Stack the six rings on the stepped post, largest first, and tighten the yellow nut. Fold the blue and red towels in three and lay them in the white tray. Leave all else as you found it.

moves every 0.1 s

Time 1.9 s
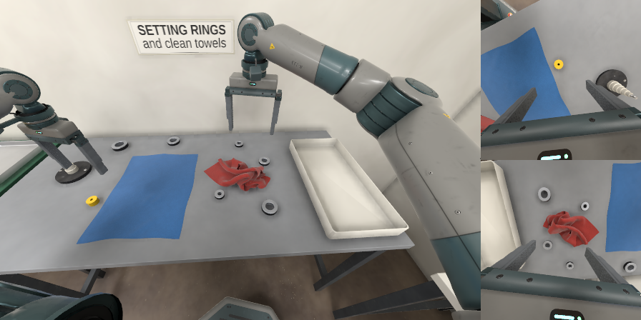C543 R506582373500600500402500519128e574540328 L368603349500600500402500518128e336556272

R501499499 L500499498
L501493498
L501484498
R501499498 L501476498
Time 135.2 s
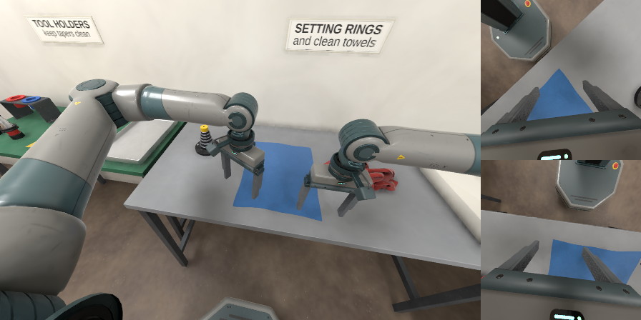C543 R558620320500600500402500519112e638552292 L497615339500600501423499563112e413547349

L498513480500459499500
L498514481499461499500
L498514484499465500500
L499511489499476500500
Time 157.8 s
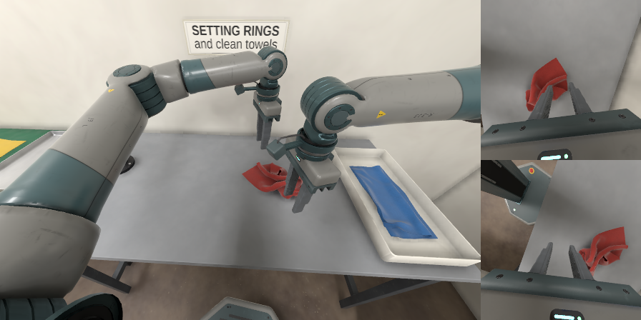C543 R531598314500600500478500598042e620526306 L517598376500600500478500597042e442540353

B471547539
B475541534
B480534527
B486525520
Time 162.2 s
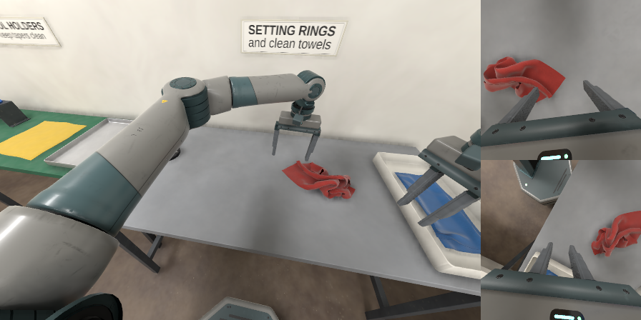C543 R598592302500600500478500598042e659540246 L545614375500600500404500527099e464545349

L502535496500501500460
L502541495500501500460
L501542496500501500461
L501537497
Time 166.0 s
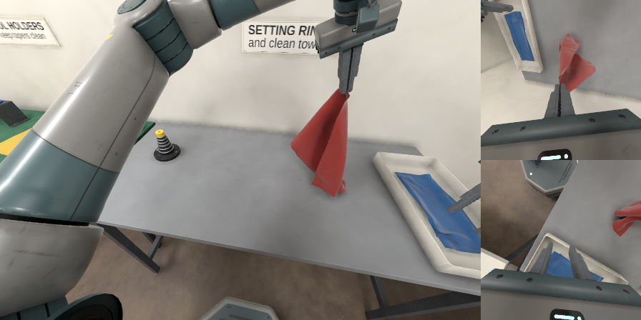C543 R624592297500600500478500598042e663547225 L567541365541587527409540510003e459512341

L507416494507495485500
L505418494507496485500
L500427494506496486500e491472486
L484460495504497492500
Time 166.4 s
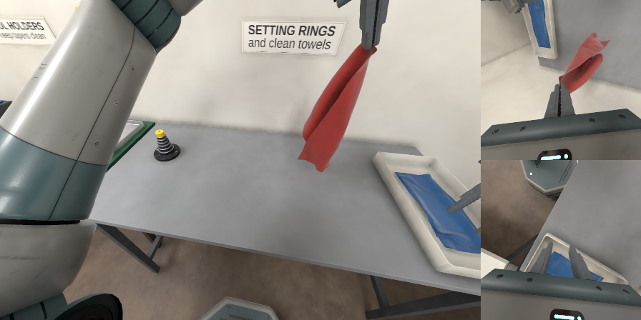C543 R624592297500600500478500598042e663547225 L569518363552578534415552509003e457502336

L466496497501498498500
L453526498498499502500
L447538499496500504500
L446542498496500505500
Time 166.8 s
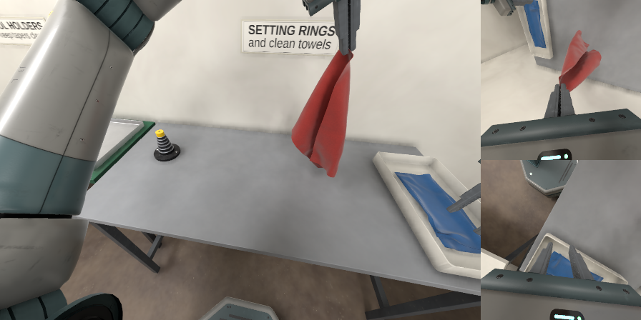C543 R624592297500600500478500598042e663547225 L555522363551578535415552507003e445503339

L446543496496500506500
L446543496496500507500e457522510
L446543496495500507500e456521507
L446543497495500507500
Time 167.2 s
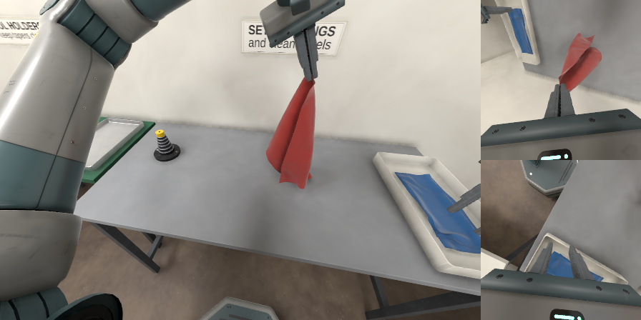C543 R625592297500600500478500598042e663547225 L538536362546583532412547505003e430510343

L445543497495500506500
L445543498495500506500
L445542497495500506500
L446542497495500506500
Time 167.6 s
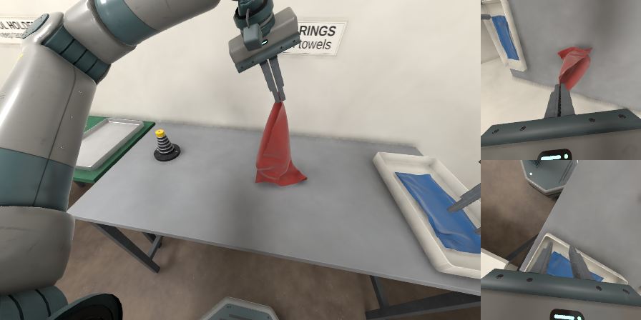C543 R625592297500600500478500598042e663547225 L521550362541587527409541503003e415518343

L446542497496500507500
L444543497496500507500
L442543497495500508500e458524492
L439544497494500508500e457523489
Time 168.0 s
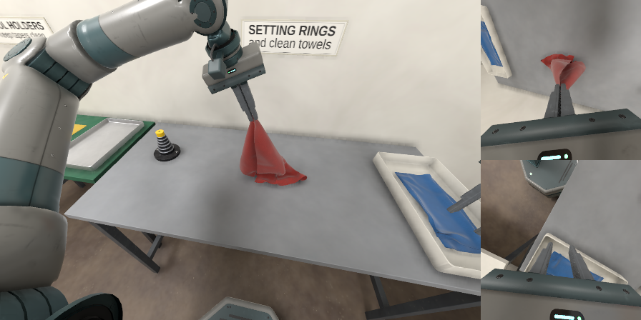C543 R625592297500600500478500598042e663547225 L506562361535591524407536501003e402527342

L437545497493500509500
L436545497493500510500
L435545497493500510500
L435545497494500510500
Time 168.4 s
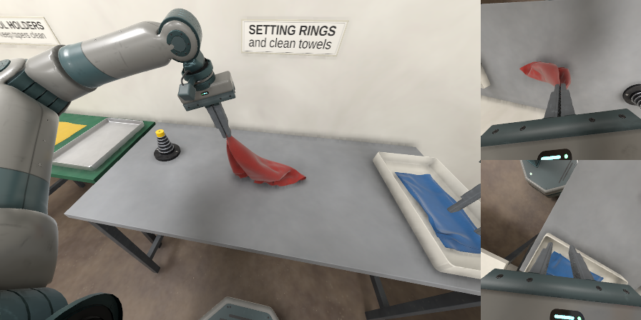C543 R625592297500600500478500598042e663547225 L484579361525596516403525499003e388534338

L435545497494500510500
L435544497494500510500
L435545497493500510500e466521479
L435544497493500510500e466518477
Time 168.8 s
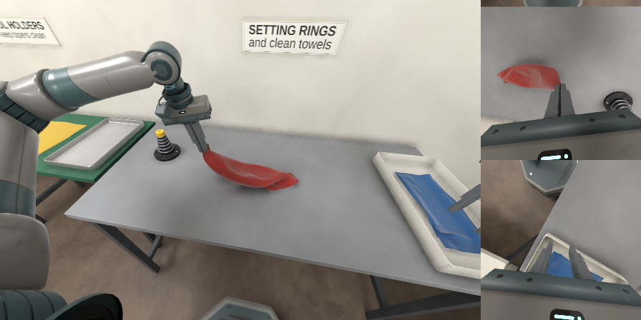C543 R625592297500600500478500598042e663547225 L464593360515598510401515498003e375542331

L435544496493500510500
L436543496494500509500
L439542496494500509500
L448535497495500508500
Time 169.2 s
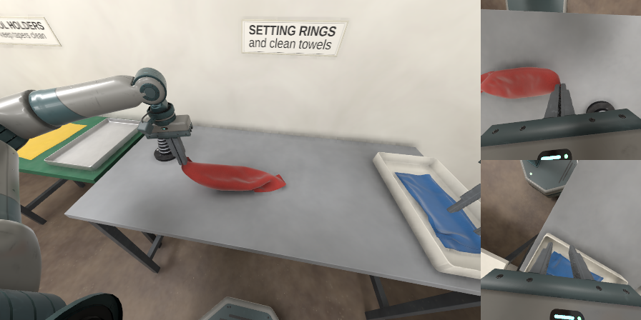C543 R625592297500600500478500598042e663547225 L444608359505600503400505497003e365548323

L459527498496500507500
L474517498
hold
hold
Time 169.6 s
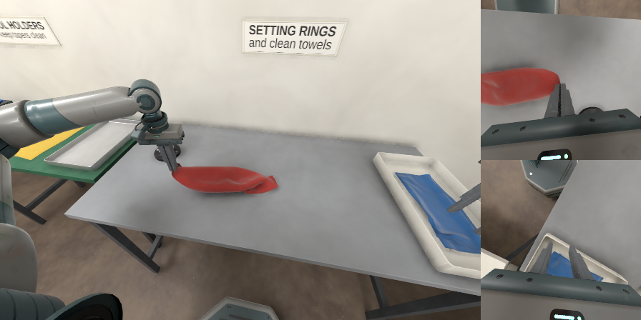C543 R625592297500600500478500598042e663547225 L435613359500600500400500497003e361552319

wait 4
L500499500
R500499499
hold
L500500499
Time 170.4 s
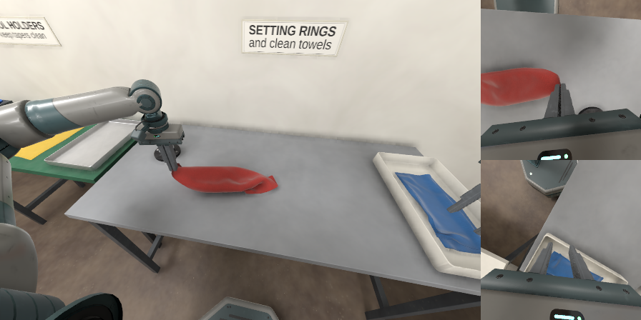C543 R625592297500600500478500598042e663547225 L435613359500600500400500497003e361552319

hold
hold
R491493505500502500500 L500499499
R481488512500505500540
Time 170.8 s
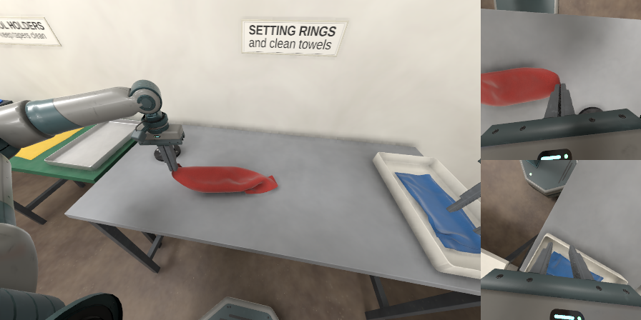C543 R624591298500600500479500598042e663547226 L436613359500600500400500497003e361552319

R465488524500508500540
R451492534500511500540
R439499543500513500540e486479572
R432504547500514500540e480479579
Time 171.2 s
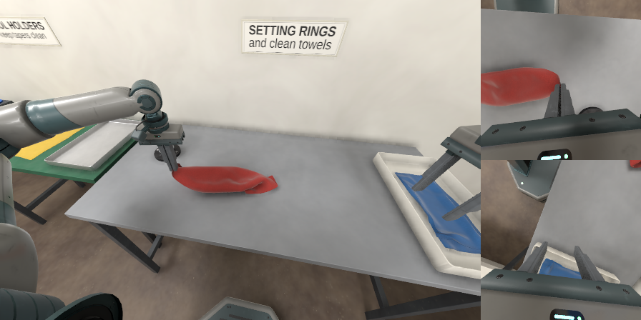C543 R612589307500600500489500599069e661542242 L436613359500600500400500497003e361552319

R429509549501514500540e474481581
R428512549501515501538e468485581
R428514549501515501500e463489580
R428515549501515501500e457492579
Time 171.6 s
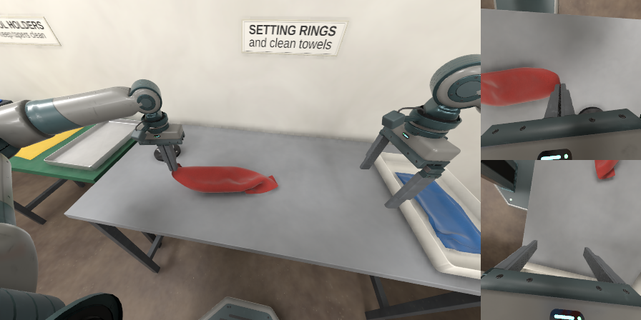C543 R586593325501600499507501600120e652536268 L436613359500600500400500497003e361552319

R428517549501515501500e453496576
R428518549501515501500e448499573
R428519549501515501500e444501569
R429520549501515500500e440502565
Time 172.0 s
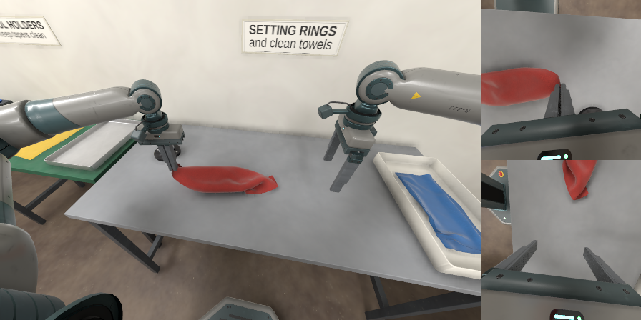C543 R564599341500600499524501597120e636535291 L436613359500600500400500497003e361552319

R429521549501515500500 L500499499
R431522549502515500500
R434523547502514501500
R439523543502513501500
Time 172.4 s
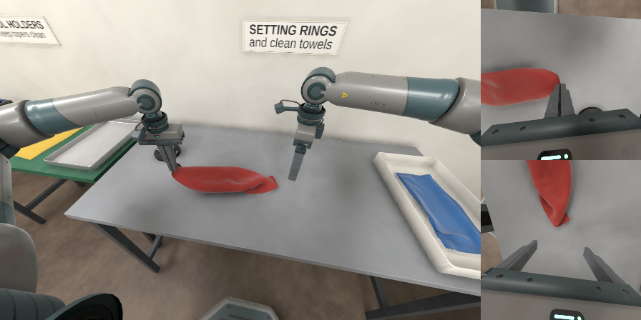C543 R542606356501600499539501592120e616536310 L436613359500600500400500497003e361552318

R450520535502511501500
R463517526501508501500
R478511516501505500500
hold
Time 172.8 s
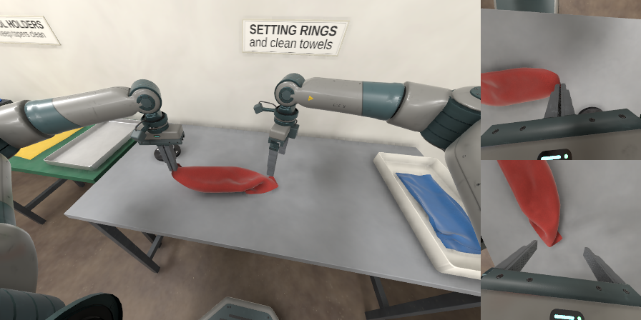C543 R530612365501600499547501588120e602540319 L436613359500600500400500497003e361552318

hold
hold
R501499499501500501500
hold
hold
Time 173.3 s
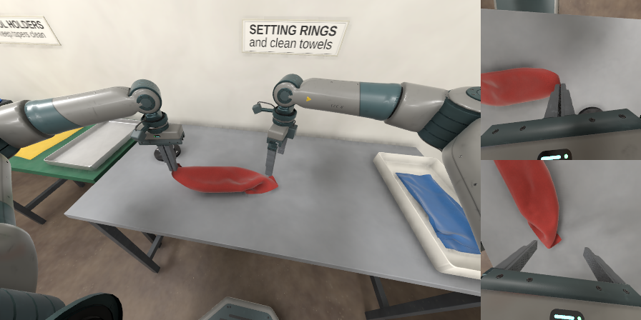C543 R530612365500600500548500588120e601541319 L436613359500600500400500497003e361552319

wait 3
R501499499
R502499499
hold
hold
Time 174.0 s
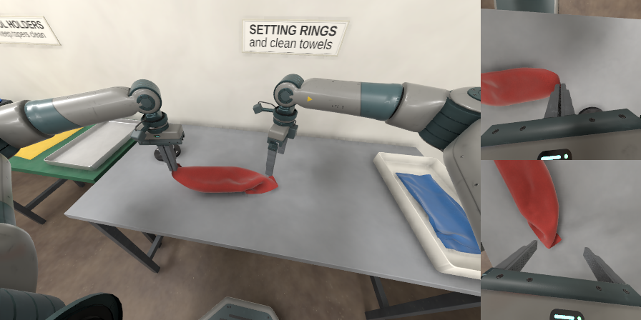C543 R530612365500600500548500588120e602541319 L436613359500600500400500497003e361552318

hold
hold
R500500496500490500460
R500502493500478500460
R499503490500465500460
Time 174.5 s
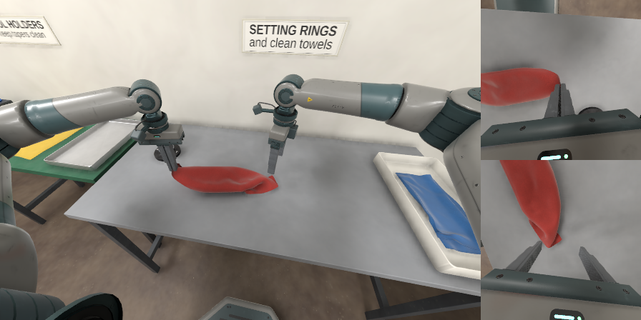C543 R530612365500600500540500592082e602541319 L436613359500600500400500497003e361552318

R499504489500457500460e501503500
R499505488500452500464
R499505488500451500500
R499506487500450500500
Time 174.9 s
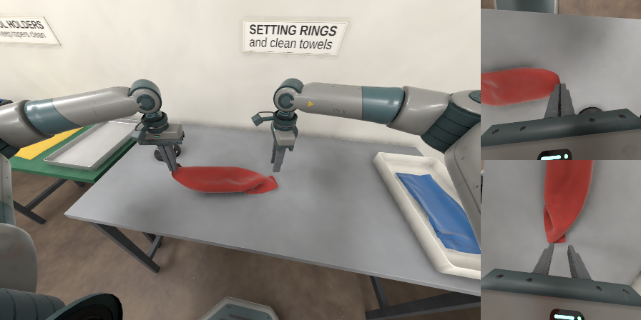C543 R529614361500600500491500600036e603542318 L436613359500600500400500497003e361552319

R499505487500450500500
R499506487500449500500
R499505487500449500500
R499505487500449500500
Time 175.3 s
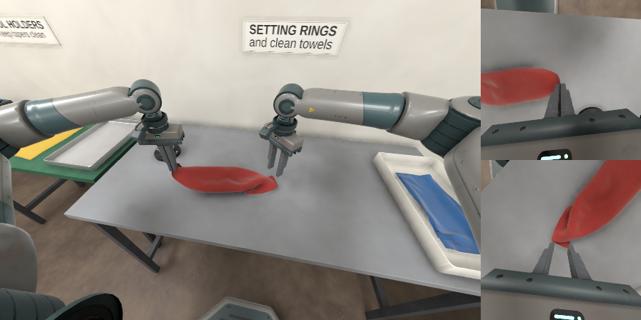C543 R529616358500600500440500580036e604545318 L436613359500600500400500497003e361552319

R499505487500450500500
R499505489500455500500
R499504490500463500500
R500502493500475499500
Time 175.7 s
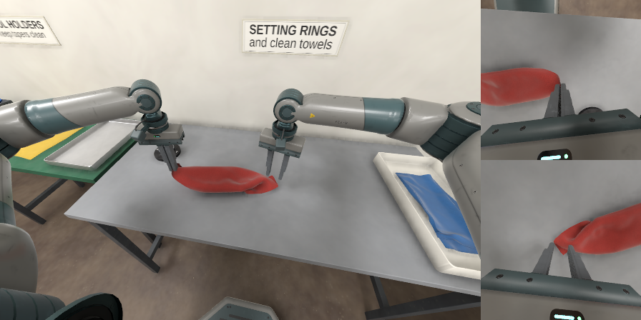C543 R528618354500600500408500540036e605547318 L436613359500600500400500497003e361552319

hold
hold
hold
hold
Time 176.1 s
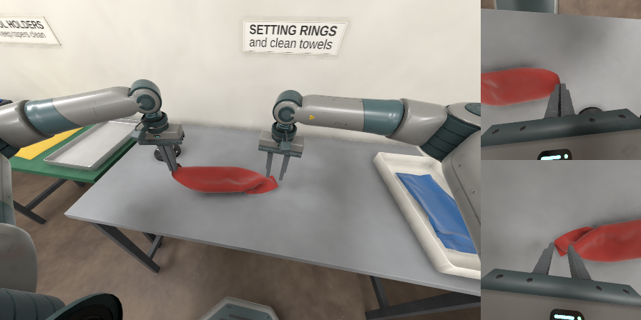C543 R528618353501600500404500529036e605547318 L436613359500600500400500497003e361552319

hold
R501507499
R501516499e499507501
R502524499
R502528499
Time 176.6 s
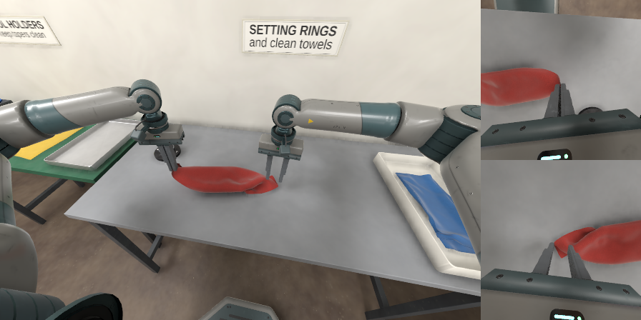C543 R528622354501600500404501529036e605549318 L436613359500600500400500497003e361552319

R502528498
R502525498
R501521499
R501517499
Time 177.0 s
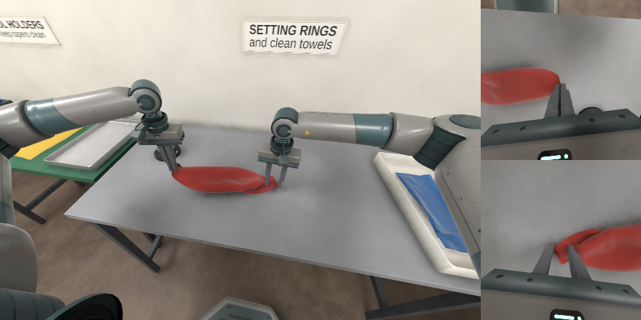C543 R529631353501600500404501529036e605554318 L436613359500600500400500497003e361552319

R500511499
R499505499500500501492
R499502499500500501494
R498502499500500500490
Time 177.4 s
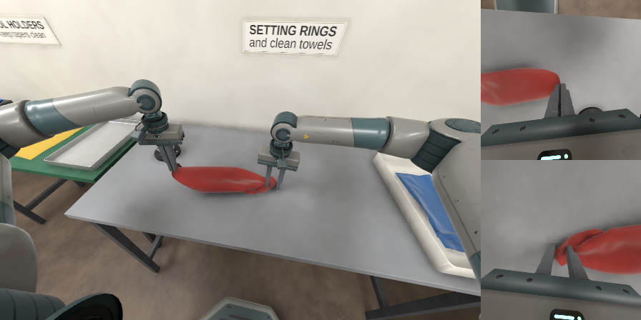C543 R528633354500600501404500529029e605556318 L436613359500600500400500497003e361552319

R498502500
R498502499499500500490
R498502499499500500500
R499502499499500500494
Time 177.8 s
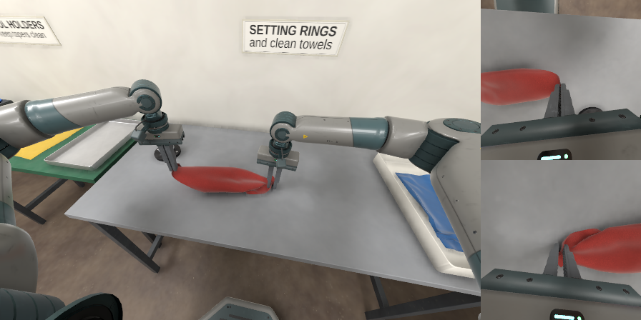C543 R528633354500600500404500529011e605556319 L436613359500600500400500497003e361552319

R498502498500500500494
hold
hold
R500501499
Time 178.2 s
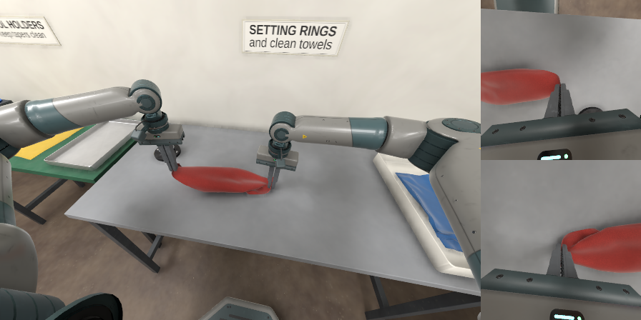C543 R527633354500600501404500529003e604556319 L436613359500600500400500497003e361552319

hold
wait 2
R505492493 L507493493500501500500
R511482485499499500500 L515487486500502500500
R520467475 L526478477500504500500
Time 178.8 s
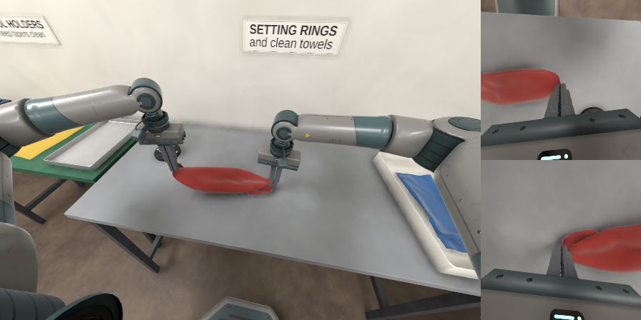C543 R528631352500600500404500529003e606554318 L437612357500600500400500498003e362551319

R528455468500498500500 L534470469500505500500
R533446462500498500500 L540463464500505501500e522478520
R534442459500497500500 L542457462500506500500
R535439458 L539453463500506500500
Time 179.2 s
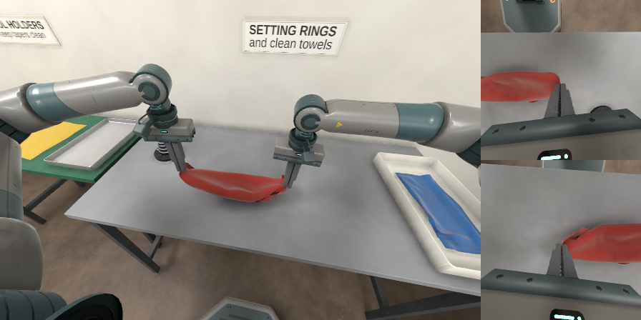C543 R538614340499600501404499526003e617546311 L450600346500600501400500504003e368545325

R534438458499497499500e535464468 L535450466499506500500
R533438460499497499500e531463467 L530448471499506500500
R531439463499497499500e527466468 L527445475499506500500
R528439466499497500500e524467468 L523443478499505500500
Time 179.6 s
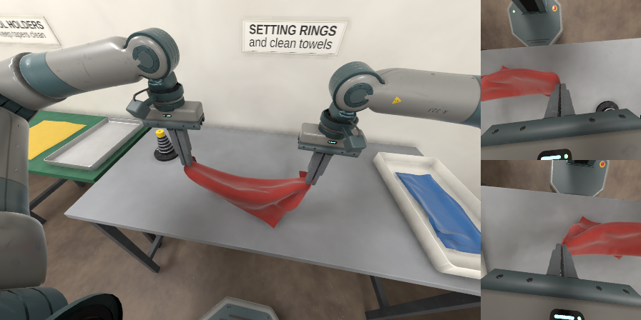C543 R547597330500600501403500524003e627534300 L459585338500600500401500510003e376535330

R525439469499497500500e520469470 L521442481499505500500
R523439471499497500500e516469471 L519442482500505500500e524460503
R521438473499497500500e513471473 L518446485500505500500e521455497
R521438473499497499500e511472473 L516466501e517468499
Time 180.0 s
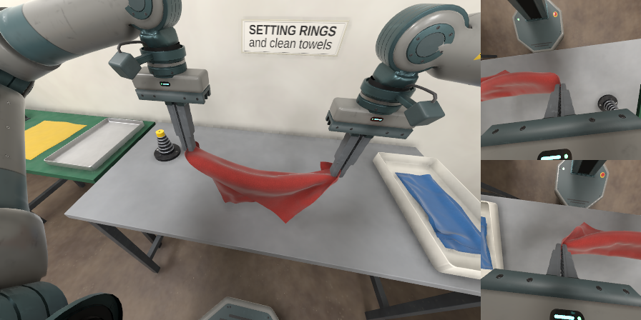C543 R556575320500600501402499520003e634524290 L466566332500600500401500516003e383522331

R520442477499497499500e509475476 L513491518e514488504
R518464495e506488486 L510513534
R515490518e502503499 L508524542
R512513536e499515510 L508529544
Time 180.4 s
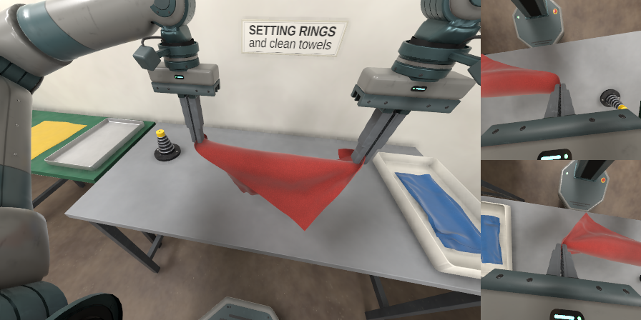C543 R562565320500600500402500518003e636518285 L470568343500600499401500517003e387520333

R510525544 L508531544
R509531546 L508534544
R509534546 L507536544
R509538548 L507540545
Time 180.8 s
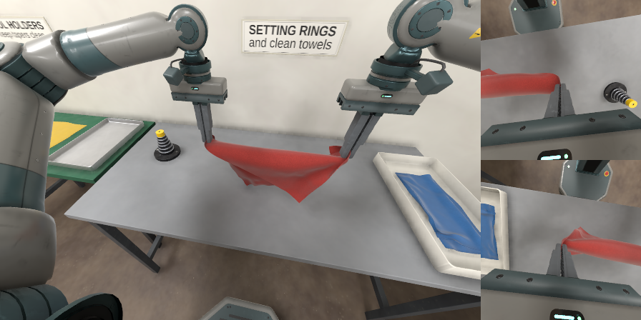C543 R565575334500600499402500518003e635525290 L472579357500600499401500517003e391528337

R509543550e492527519 L508543547
R509547552e490528520 L508545549
R509549553e489529520 L509546550
R510550554e486530522 L508546549
